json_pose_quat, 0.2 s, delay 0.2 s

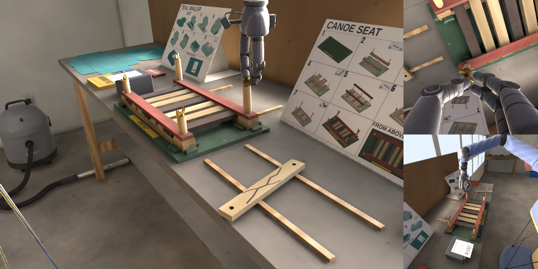R 803 -237 972, -1 6 -100, 43 90 5, 2, tips 0 -12 175, 15 14 178, -15 11 177. Base. Camera 256 -957 1244, 42 80 -43, 86 -50 -8
{"arm": {"position": [0.803, -0.237, 0.972], "rotation": [0.013, -0.221, -0.975, -0.029], "gripper": 0.002, "thumb": [0.000, -0.012, 0.175], "index": [0.015, 0.014, 0.178], "middle": [-0.015, 0.011, 0.177]}, "base": [0.000, 0.000, 0.000]}

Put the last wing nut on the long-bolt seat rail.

{"arm": {"position": [0.800, -0.237, 0.973], "rotation": [0.007, -0.221, -0.975, -0.012], "gripper": 0.039, "thumb": [0.000, -0.032, 0.176], "index": [0.015, 0.030, 0.178], "middle": [-0.015, 0.029, 0.178]}}
